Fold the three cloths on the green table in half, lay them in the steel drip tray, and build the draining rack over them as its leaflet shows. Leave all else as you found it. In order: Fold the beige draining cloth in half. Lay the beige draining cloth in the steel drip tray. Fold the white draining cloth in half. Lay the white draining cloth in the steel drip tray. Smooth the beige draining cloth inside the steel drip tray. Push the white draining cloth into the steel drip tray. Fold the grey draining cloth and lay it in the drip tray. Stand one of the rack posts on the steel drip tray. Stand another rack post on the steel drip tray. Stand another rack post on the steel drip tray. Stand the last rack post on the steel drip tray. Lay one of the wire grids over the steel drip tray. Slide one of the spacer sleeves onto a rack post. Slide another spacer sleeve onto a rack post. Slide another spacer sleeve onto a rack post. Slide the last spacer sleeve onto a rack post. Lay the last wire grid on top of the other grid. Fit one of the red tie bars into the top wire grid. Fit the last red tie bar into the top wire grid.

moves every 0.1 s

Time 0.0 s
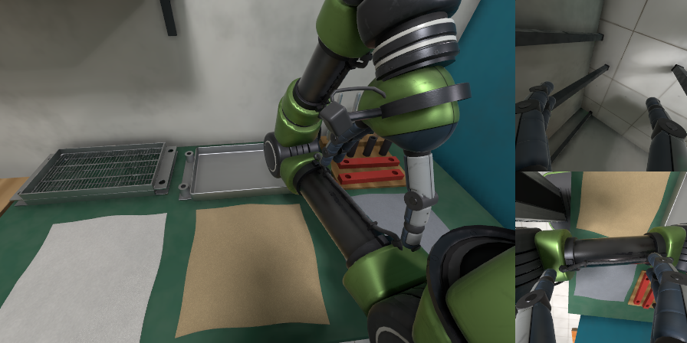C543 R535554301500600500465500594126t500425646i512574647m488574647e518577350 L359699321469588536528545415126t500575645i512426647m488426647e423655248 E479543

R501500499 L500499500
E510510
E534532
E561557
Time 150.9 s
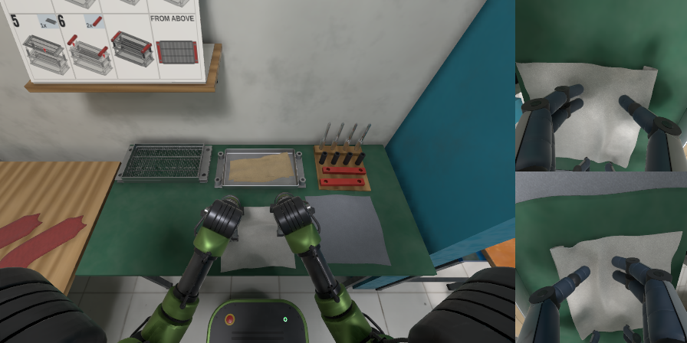C555 R526685328500600500499500400031t500476645i512523647m488523647e565659240 L485686326500600499500501600050t500534645i512467647m488467647e445659239 E500555

R500504498t500490500i500510500m500510500 L500503498
R500506497 L500505497
R500508496 L500506497
R500508496 L500506497
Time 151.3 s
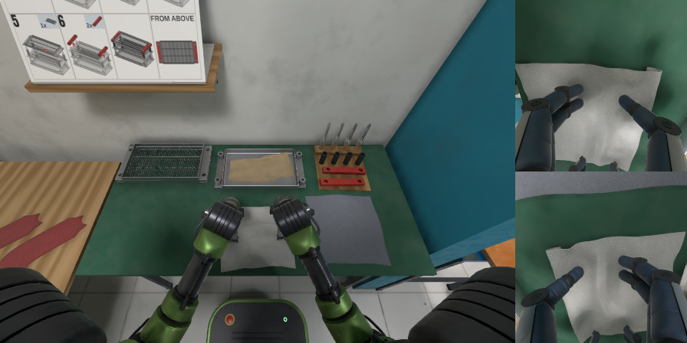C555 R526687328500600500499500400050t500466645i512533647m488533647e566659239 L485687326500600499500501600050t500534645i512467647m488467647e444658238 E500555

R500509496 L500506498
R500508497 L500506498
R501507497 L500505498499501501500
hold
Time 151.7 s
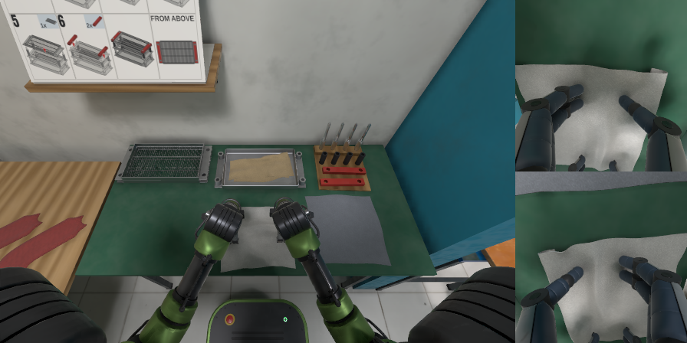C555 R526689327500600500499500400050t500466645i512533647m488533647e567658238 L485689325500600499501501600050t500534645i512467647m488467647e444658237 E500555

hold
L500500499500500500500
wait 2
L500500499
R500501499
L500501499
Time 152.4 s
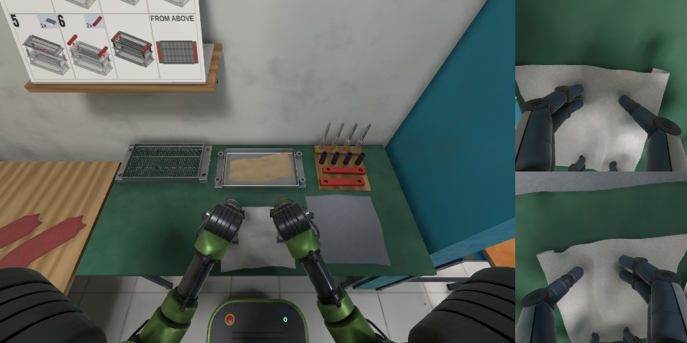C555 R526690327500600500499500400050t500466645i512533647m488533647e567658237 L485690325500600498501502600050t500534645i512467647m488467647e444658237 E500555

R500502499 L500501499
R500502499 L500502499
R500502499
R500502499 L500501499
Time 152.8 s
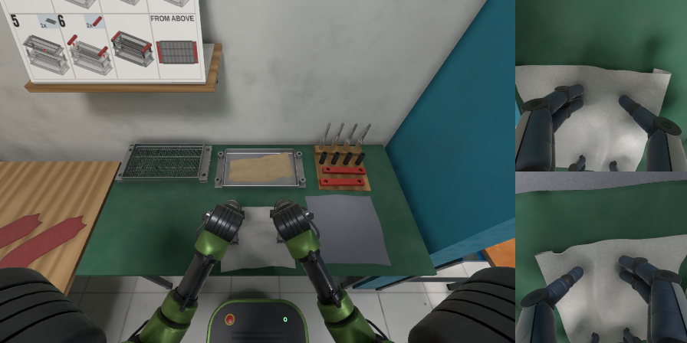C555 R526691327500600500499500400050t500466645i512533647m488533647e567658237 L485690325500600498501502600050t500534645i512467647m488467647e444658237 E500555

R500502499 L500501499
L500502499
hold
L500502499
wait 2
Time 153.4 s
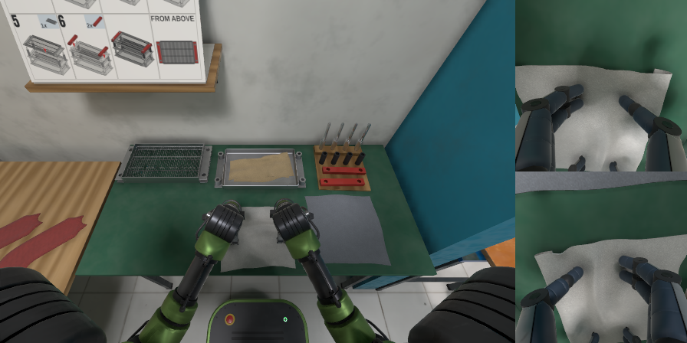C555 R526691327500600500499500400050t500466645i512533646m488533647e567658237 L485691325500600499501501600050t500534645i512467647m488467647e443658237 E500555

hold
R500501501t500505500i500495500m500495500 L500502501t500495500i500505500m500505500
R500501503 L500502503
R500501504 L500502504
R500501505500500500500t500505500i500495500m500495500 L500502504t500495500i500505500m500506500
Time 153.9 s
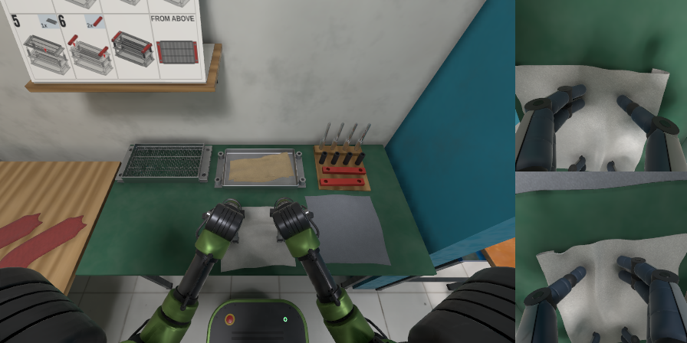C555 R526691328500600499499499400044t500470645i512530647m488532647e566658238 L485691327500600499501501600043t500531645i512471647m488470647e444658238 E500555

R500501505t500505500i500495500m500495500 L500502504t500495500i500505500m500506500
R500501505t500505500i500495500m500494500 L500502504i500505500
R500501505t500505500i500495500 L500502505t500495500i500505500m500502499
R500501505t500505500i500495500 L500502505i500505500
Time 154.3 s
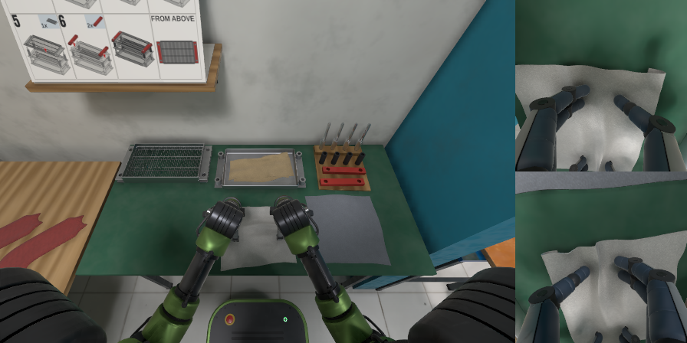C555 R526691329500600499499499400036t500476645i512526647m488531647e566659240 L485691328500600498501502600036t500526645i512477647m488470647e445659239 E500555

R500502505t500505500i500495500m500499499 L500502505t500496500i500505500
R500502505t500505500i500494499 L500502505t500496500i500505500
R500502506t500505500i500498499 L500502505t500496500i500501499
R500502506t500505500i500498499 L500502506t500496500i500502499
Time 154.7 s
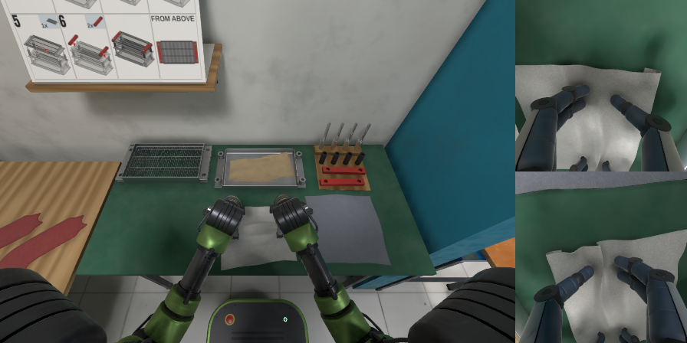C555 R526691331500600499499499400030t500481645i512527647m488530646e565659241 L485691329499600498501502600031t500522645i512476647m488471646e446659240 E500555

R500501506t500505500 L500502506t500496500
R500501505t500505500i500499500 L500501505t500497501i500501500
R500501505t500505500i500499500 L500501505t500497501
R500501505t500505500i500499500 L500501504t500497501
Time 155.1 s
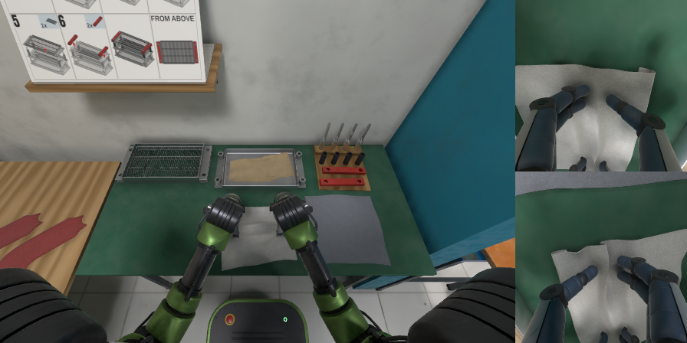C555 R526691332500600499499499400026t500488645i512532647m488530646e564659242 L485691331500600498501502600024t500515645i512475647m488471646e446659241 E500555

Rt500505500i500499499 Lt500497501i500501500
Rt500505500i500499499 L500502502t500496500
Rt500505500i500499499 Lt500496500
Rt500505500i500499500 Lt500496500
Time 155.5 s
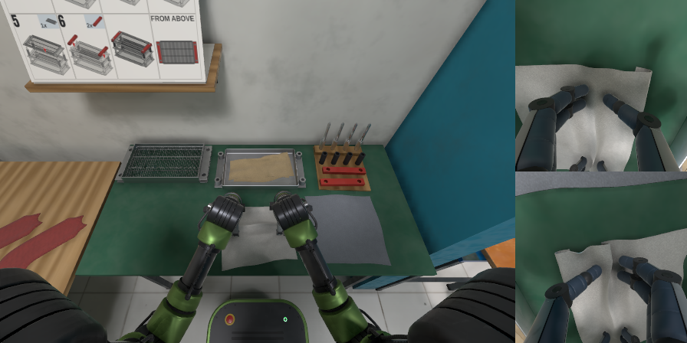C555 R526691333500600499499499400022t500492645i512533646m488530646e564659242 L485691332500600498501502600021t500511645i512474647m488471646e447659242 E500555

Rt500505500 Lt500496500i500502499
Rt500505500 Lt500495500
Rt500508496i500493499m500494499 Lt500496499i500505499m500503500
Rt500515491i500485497m500486497 Lt500488494i500511497m500510498
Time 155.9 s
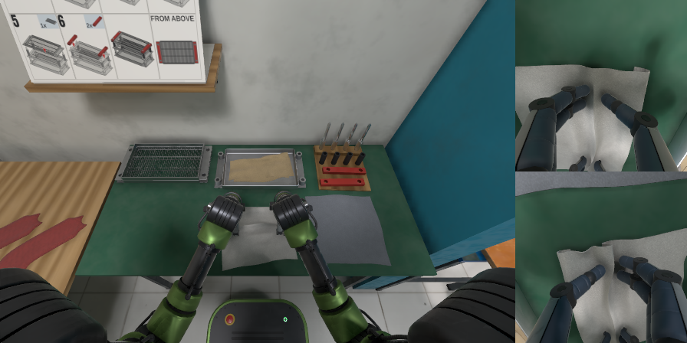C555 R526691333500600499499499400017t500498645i512533647m488530646e564659242 L485691332500600499501501600018t500509646i512476646m488471646e447659242 E500555

Rt500520486i500479495m500480495 Lt500480489i500517495m500517496
Rt500516490 L500501498t500480488i500518494m500518495
Ri500488497m500488497 Lt500487493i500513496m500514496
Rt500510495 Lt500511508i500496503m500496503
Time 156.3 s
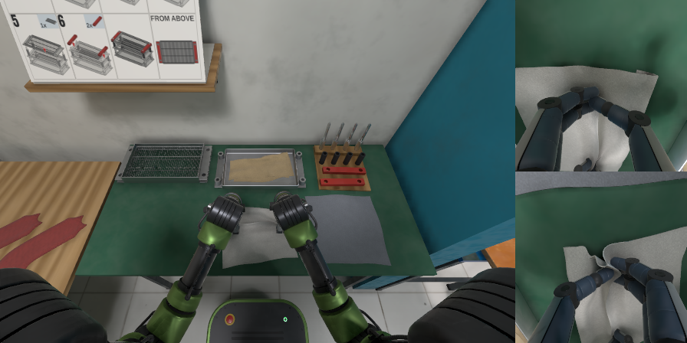C555 R526691333500600499499499400000t500509638i512521644m488520644e564659242 L485691331500600498501502600000t500492637i512489643m488487643e447659241 E500555

Lt500510509i500498504m500498504
R500500499t500510494i500489497m500488496 Lt500508507i500499503
Rt500510494i500488497m500487496 Li500502502m500502502
Li500503501m500504501
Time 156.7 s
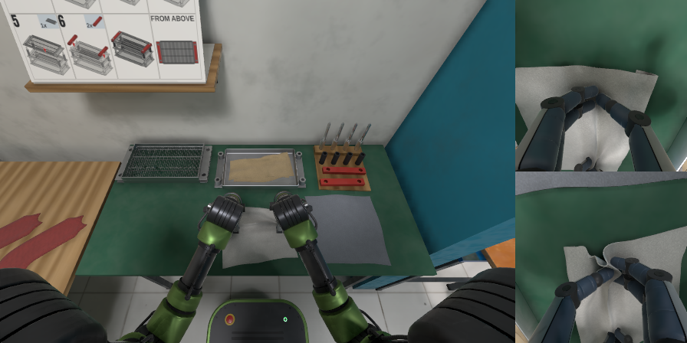C555 R526691333500600499499499400000t500509639i512521645m488520645e564659242 L485691331500600498501502600000t500501645i512488646m488485647e447659241 E500555

R500498499 L500498499i500504500m500505500
R500496499i500487496m500486496 L500495500i500505500m500506500
R500493500 L500491500i500506499m500506499
R500491500 L500487500i500505500m500506500
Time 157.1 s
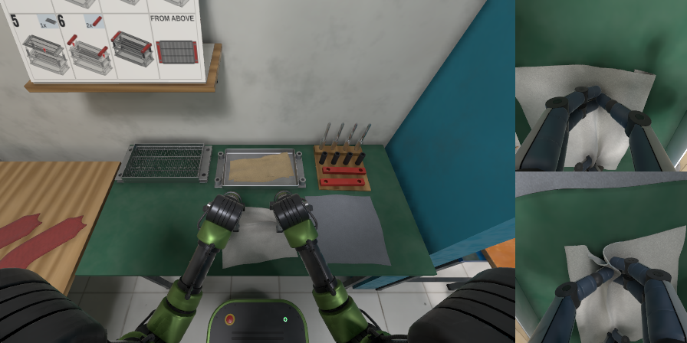C555 R526690333500600499499499400000t500509640i512521645m488519645e564659242 L485689331500600498501502600000t500502646i512492647m488491647e447659242 E500555

R500491499m500486495 L500486499i500506500m500506500
R500492499t500511493 L500488499i500506500
R500494499 L500492499i500507499m500507499
L500496499t500496498i500505498m500504498
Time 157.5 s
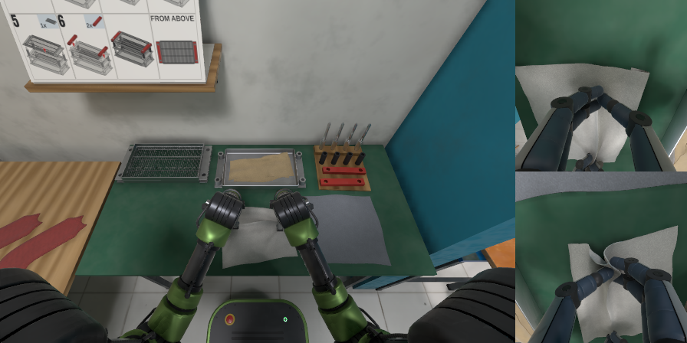C555 R526687333500600499500499400000t500509640i512521645m488519645e563659243 L485686331500600498501502600000t500504646i512495648m488495648e447659243 E500555

Lt500502499i500501499m500502499
hold
hold
R500498499 Lt500503500i500497500m500498500
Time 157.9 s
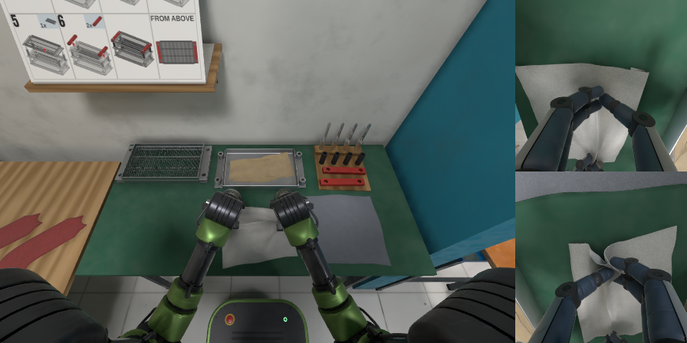C555 R526687333500600499500499400000t500509640i512521645m488519645e563659243 L485685331500600498501502600000t500506646i512495647m488495647e448659243 E500555

R500496499 L500499498t500517502i500485501m500485501
R500494499 L501499497t500529501i500472501m500471501
R500493499 L501498496t500531500i500468500m500468500
R500493499 L501498496t500524498i500476499m500476499
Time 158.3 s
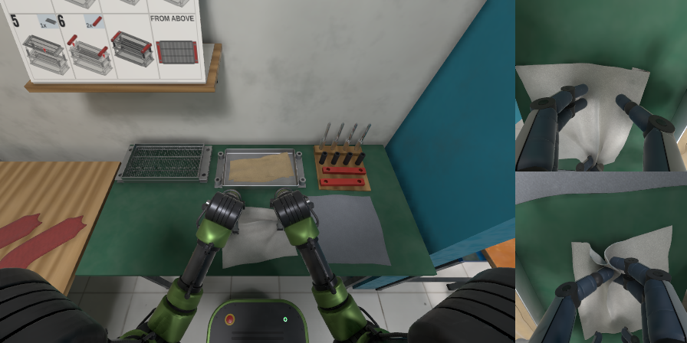C555 R526685333500600499500499400000t500509640i512521645m488519645e563659243 L485685331500600498501502600048t500534647i512469648m488468648e447659243 E500555

R500492499 L501498496i500484498m500485498
R500491499 L501498496
R500491499 L501498496i500496499
R500491499 L501497496
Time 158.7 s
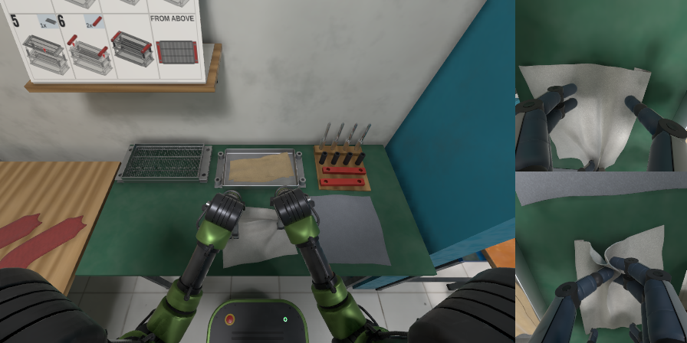C555 R526682333500600499499499400000t500509640i512521645m488519645e563659244 L486685330500600498501502600068t500543645i512458647m488458646e447659242 E500555

R500492499 L501498496
R500493499 L501498496
R500494499
hold
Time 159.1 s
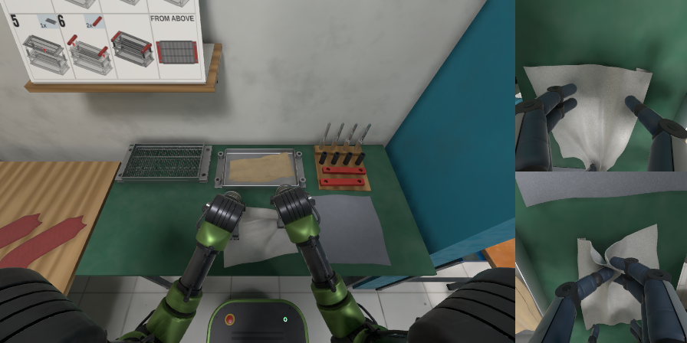C555 R526680333500600499500499400000t500509640i512521645m488519645e562659245 L486684329500600498501502600068t500543645i512458646m488458646e447659242 E500555

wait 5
L500499499
hold
hold
hold
hold
L500503499501499500500
L500506499501498500500
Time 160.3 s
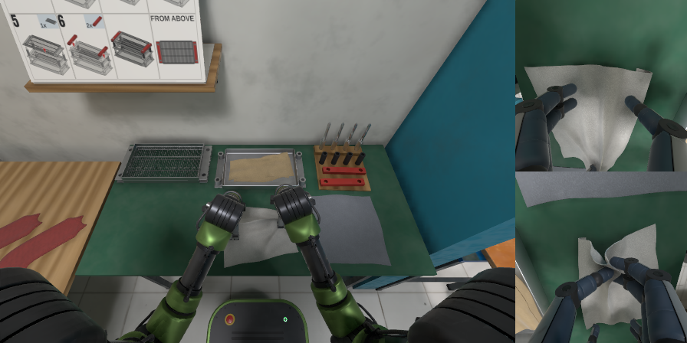C555 R526680333500600499500499400000t500509640i512521645m488519645e562659245 L486684329500600499501501600068t500543645i512458646m488458646e447659242 E500555

L501510499
L501512499500497500500
L501512499
L501511500500498499500
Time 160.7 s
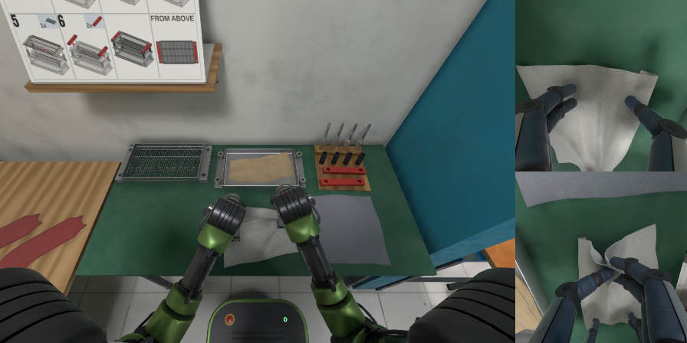C555 R526680333500600499500499400000t500509640i512521645m488519645e562659245 L486688329500600499498501600068t500543645i512458646m488458646e446659241 E500555

hold
L500503499501499500500
L500500499
hold
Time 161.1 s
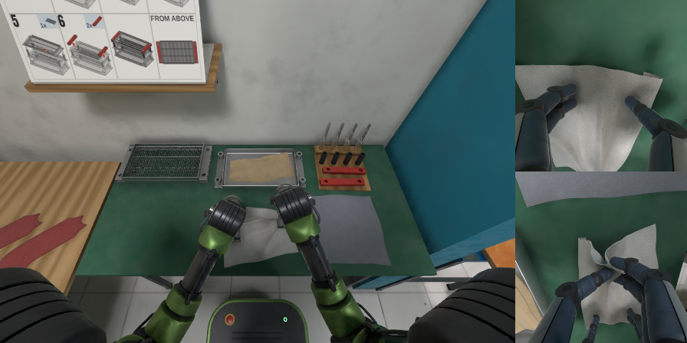C555 R526680333500600499500499400000t500509640i512521645m488519645e562659245 L486690329500600499497501600068t500543645i512458646m488458646e446659240 E500555

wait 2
L500500499
L500501499
L500503499
L500503499
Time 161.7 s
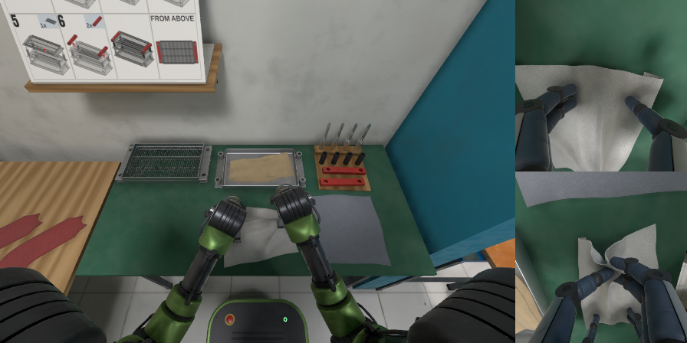C555 R526680333500600499500499400000t500509640i512521645m488519645e562659245 L486690329500600500497500600068t500543645i512458646m488458646e445659240 E500555

L500503499
L500502499
L500503499
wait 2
R500499500 L500502499
Li500500501m500500501
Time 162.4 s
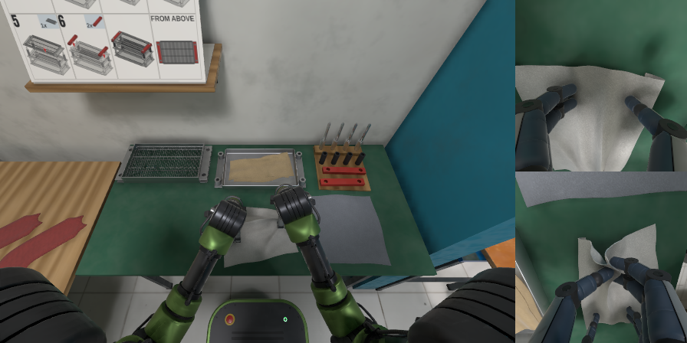C555 R526680333500600499500499400000t500509640i512521645m488519645e562659246 L486691329500600500497500600068t500543645i512458646m488458646e445659240 E500555

hold
hold
L500502499t500496500i500504500m500504500
Lt500495500i500505500m500505500
L500501499
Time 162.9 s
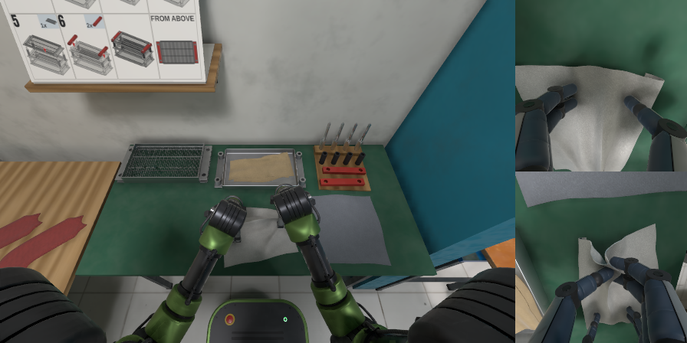C555 R526680333500600499500499400000t500509640i512521645m488519645e562659246 L486691329500600499497501600066t500541645i512458647m488458647e446659240 E500555

Lt500495500i500505500m500505500
L500502500t500495500m500505500
Lt500495500i500505500m500505500
Lt500495500i500501500
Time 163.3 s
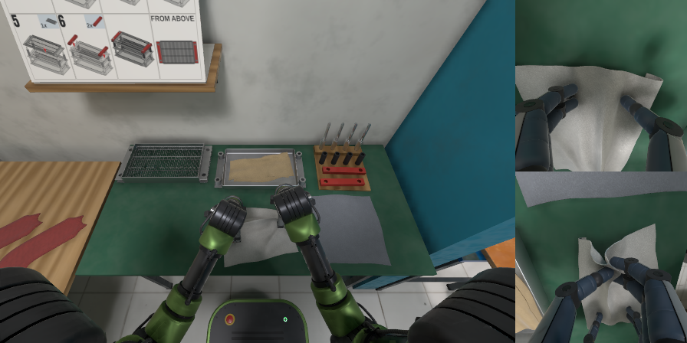C555 R526680333500600499500499400000t500509640i512521645m488519645e562659246 L486691329500600499497501600059t500536645i512459647m488460647e445659240 E500555

L500501500t500495500
Lt500495500
Lt500495500i500501500
L500502500t500495500m500501500
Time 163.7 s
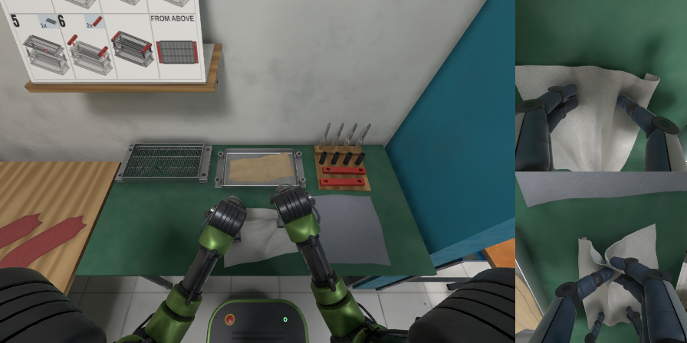C555 R526680333500600499500499400000t500509640i512521645m488519645e562659246 L486691329500600499497501600054t500530645i512459647m488460647e445659240 E500555

Lt500495500
Lt500495500i500501500
Lt500495500m500501500
L500501499t500495500i500501500
Lt500495500m500501500
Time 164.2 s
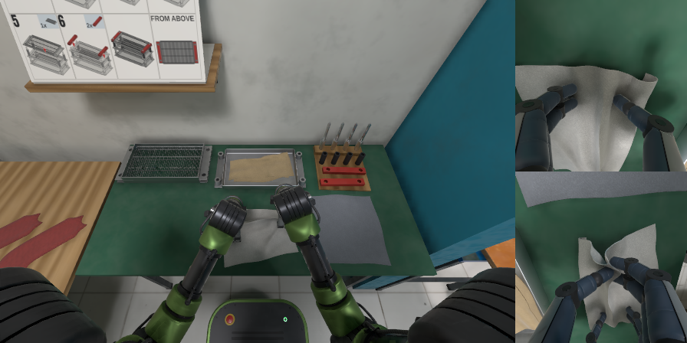C555 R526680333500600499500499400000t500509640i512521645m488519645e562659246 L486691329500600499497501600049t500525646i512458646m488459647e446659240 E500555

L500502499t500495500
Lt500495500
Lt500495500
Lt500494500m500501500
L500502498
Lt500493499
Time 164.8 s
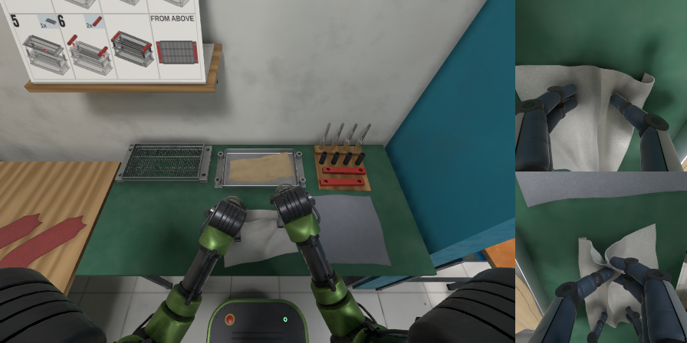C555 R526680333500600499500499400000t500509640i512521645m488519645e562659246 L486691329500600500496500600046t500521646i512458646m488459647e445659240 E500555

Lt500493499
Lt500493499
Lt500494499
Lt500495500i500499500m500499500
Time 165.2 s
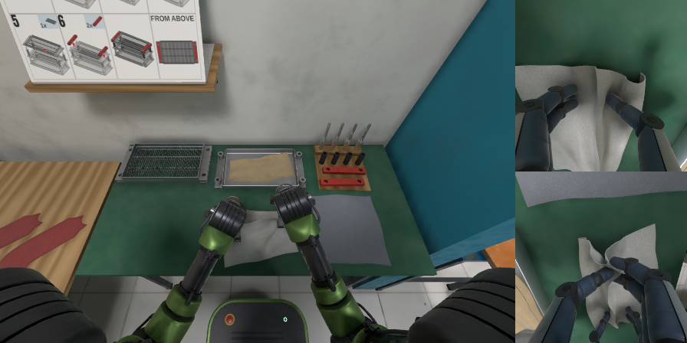C555 R526680333500600499500499400000t500509640i512521645m488519645e562659246 L486691329500600500497500600037t500514645i512459646m488460646e445659240 E500555

Lt500495500
Lt500496500
Lt500495500
Lt500494500
hold
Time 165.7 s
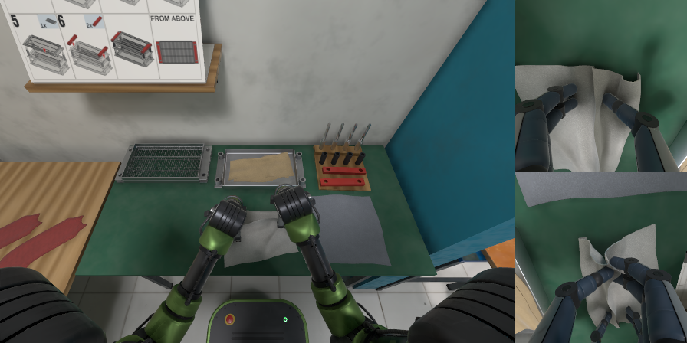C555 R526680333500600499500499400000t500509640i512521645m488519645e562659245 L486691329500600500497500600034t500510646i512458646m488459646e445659240 E500555

Lt500493499
Lt500493499
Lt500493499
Lt500495497i500504500m500504500
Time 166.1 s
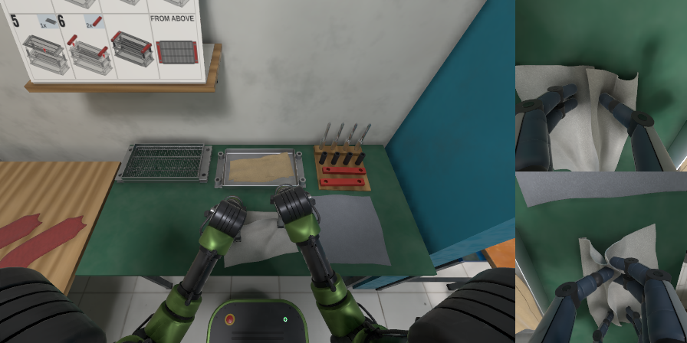C555 R526680333500600499500499400000t500509640i512521645m488519645e562659245 L486691329500600500497500600029t500505646i512458646m488459646e445659240 E500555

Lt500487493i500512499m500512499
Lt500480487i500519497m500519497
Lt500482489i500520497m500520497
Lt500487493i500516497m500517497
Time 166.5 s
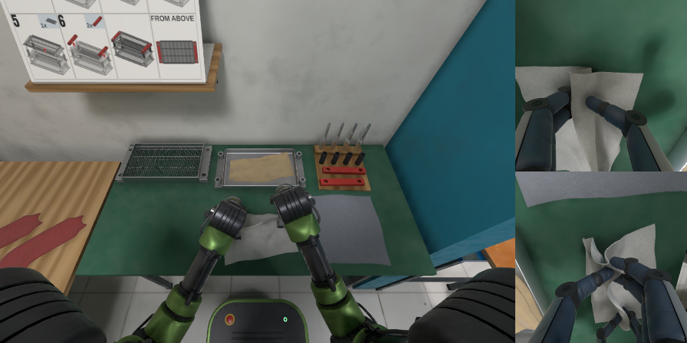C555 R526680333500600499500499400000t500509640i512521645m488519645e562659246 L486691329500600499497501600000t500488636i512473644m488473645e445659240 E500555

L500501500t500494498i500511498m500511498
Lm500510498
L500502499i500511498m500511498
Li500512498
Lm500511497
Li500512497m500511497
Lt500495497
hold
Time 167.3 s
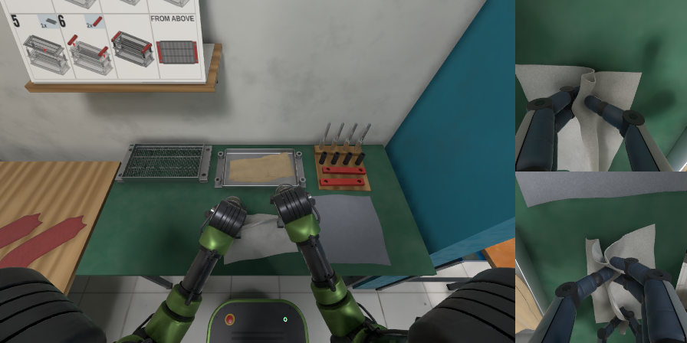C555 R526680333500600499500499400000t500509640i512521645m488519645e562659246 L486691329500600499497501600000t500486636i512475645m488476645e445659240 E500555

hold
R500498499 L500498500m500512497
R500497500 L500494501
R500495500 L500489502
R500493500 L500485502
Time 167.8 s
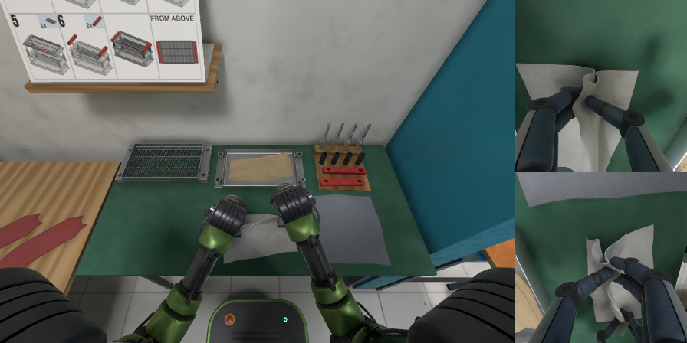C555 R526679333500600499500499400000t500509640i512521645m488519645e562659246 L486689329500600499496501600000t500487637i512476645m488476646e446659240 E500555

R500491500 L500481502501501500500i500511497
R500490500 L500479503
R500489501 L500478504500502500500
R500488501 L501476505
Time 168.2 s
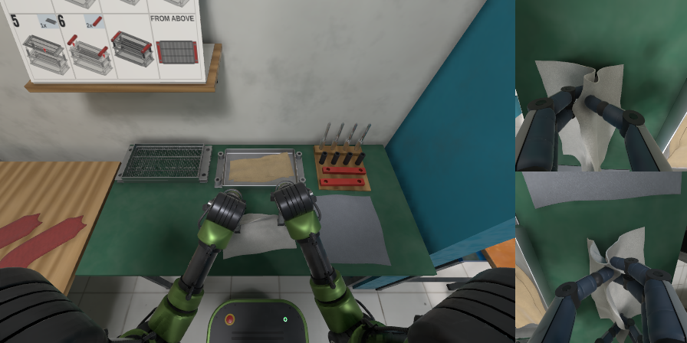C555 R526676333500600499500499400000t500509640i512521645m488519645e561659247 L486683331500600500498500600000t500487637i512476645m488476646e447659243 E500555

R500487502501500500500 L501476505
R501486502 L500475505500501500500
R501484502 L500474506
R501483502 L500475507
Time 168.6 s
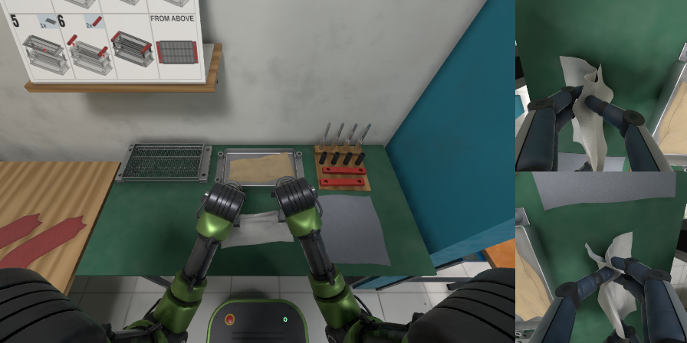C555 R519670331500600500500500400000t500509640i512521645m488519645e553658247 L480673329500600500499500600000t500487637i512476645m488476646e444658244 E500555

R501482503 L500475508
R501482503 L500476508500501500500
R501482503 L501477508
R501482503 L501479507
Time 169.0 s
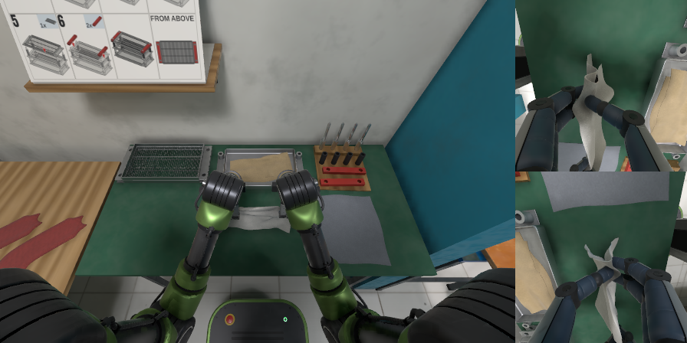C555 R520664332500600500500500400000t500509640i512521645m488519645e551658251 L480665332500600500500500600000t500487637i512476645m488476646e447658251 E500555

R501482503 L500481507
R501483503 L500482507
R501485503 L500484506
R501488502 L500487505
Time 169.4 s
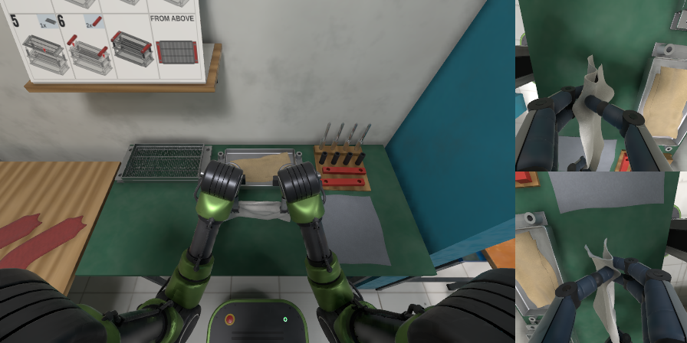C555 R520659334500600500500500400000t500509640i512521645m488519645e549657255 L480659335500600500500500600000t500487637i512476645m488476646e450657256 E500555

hold
L500496501
hold
R500499499
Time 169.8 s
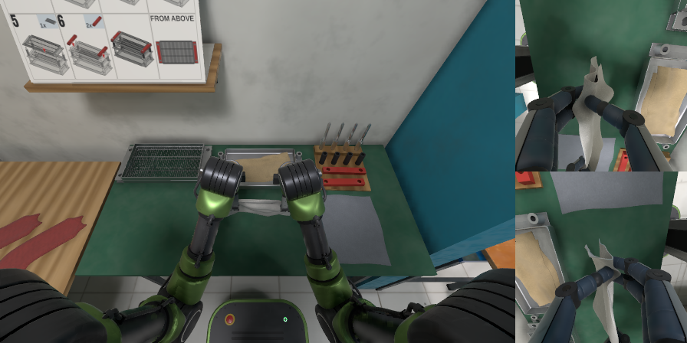C555 R520657334500600500500500400000t500509640i512521645m488519645e548657257 L480658336500600500500500600000t500487637i512476645m488476646e450657258 E500555

hold
hold
hold
hold
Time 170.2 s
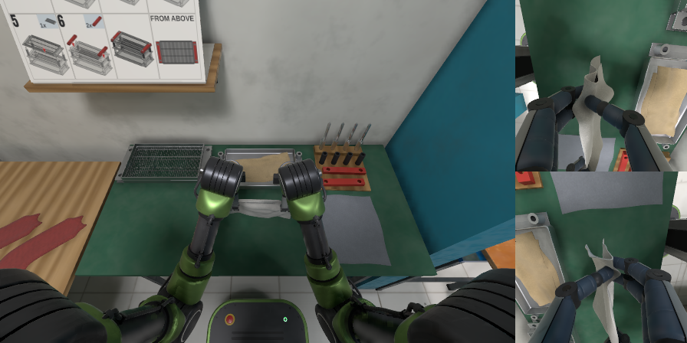C555 R520657334500600500500500400000t500509640i512521645m488519645e548657257 L480658336500600500500500600000t500487637i512476645m488476646e450657258 E500555

hold
hold
hold
hold
